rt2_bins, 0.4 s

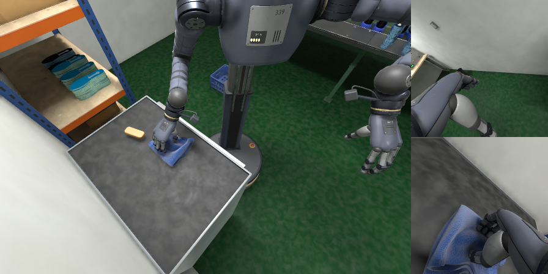R 296 -370 26, 1 0 -100, 72 -69 1, 44, tips 14 16 124, 21 75 125, 4 75 125, -12 72 122, -28 74 109. L 470 250 202, 0 0 -100, -100 0 0, 96, tips 15 12 123, 21 -106 124, 4 -106 125, -13 -107 122, -28 -104 102. Camera 714 -218 727, -54 1 -84, 5 100 -3

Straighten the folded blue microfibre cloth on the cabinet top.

0 129 128 139 128 128 124 144 128 128 128 129 127 128 128 127 128 128 127 128 128 127 128 128 128 128 128 128 128 0 128 128 128 128 128 128 128 128 128 128 128 128 128 128 128
